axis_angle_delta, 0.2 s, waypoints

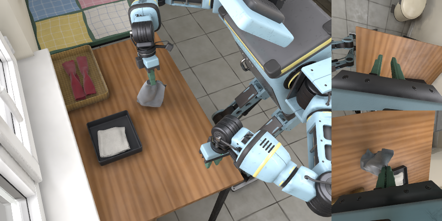R 492 -113 202, 0 32 -95, 1 95 32, 2. L 422 265 153, 10 -1 -100, 100 0 10, 25. Base. Camera 751 629 1148, -22 -52 -83, -92 39 0

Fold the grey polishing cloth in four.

right position: 0.0 4.2 -3.0; rotation: 0.99 -0.11 0.06 0.6; gripper: 0.0
left position: 0.0 0.0 0.0; rotation: 0.31 0.95 -0.11 0.3
base: 0.0 0.1 0.0
